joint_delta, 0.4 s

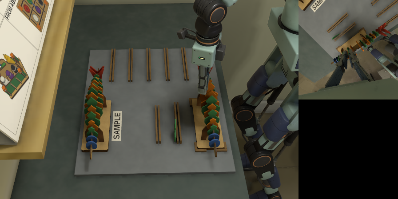R joints -51 27 -22 104 13 53 50, 423 262 213, -2 0 -100, -45 -89 1, 8. Torso joints 403. Base. Camera 672 1150 1097, -6 -69 -72, -99 10 -1

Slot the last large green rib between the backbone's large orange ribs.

R492545469456536509647501
